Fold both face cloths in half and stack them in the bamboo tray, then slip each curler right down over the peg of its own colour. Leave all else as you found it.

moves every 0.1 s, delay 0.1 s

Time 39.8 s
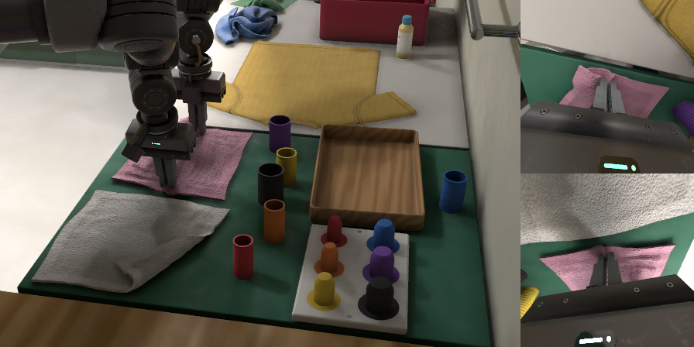C532 R460680529503598517402500520004e464575468 L470680579500600500598500480004e458576628

R510461497499500496500 L511461498499500497500
R512451496499499496500e495457495 L512451497499500496500
R513447496499500496500 L513447497499500496500
R517446496499500495500 L516446497499500495500e491461501
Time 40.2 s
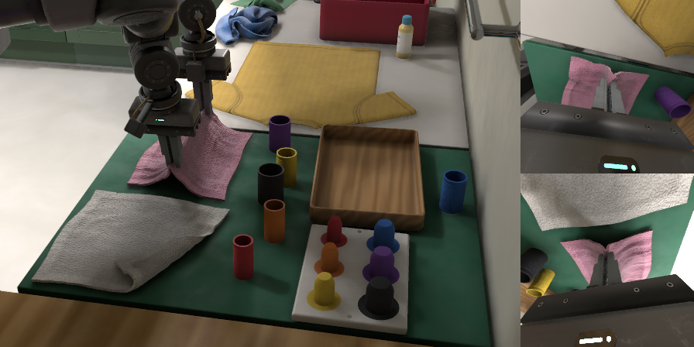C532 R464666528508598516402504520004e463564466 L475666578504600499598495480004e457567630

R520448494499500494500 L521447496499500495500
R528452493498500493500 L528452494499500493500
R536459491498499492500 L535459492499499492500
R546468489498499491500e492478493 L545468491499499491500
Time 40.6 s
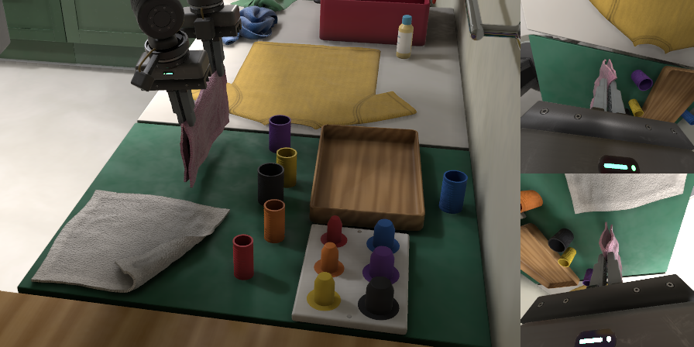C532 R473645526516598515403512520004e459547462 L483645576512599497597488480004e453553630

R552479487498499490500e495487496 L551479489499499490500
R556489486498500489500e498495498 L555489488498499489500
R558496486498499489500e501503500 L556496488498499489500
R558499486498499489500e503508501 L556500488498499489500
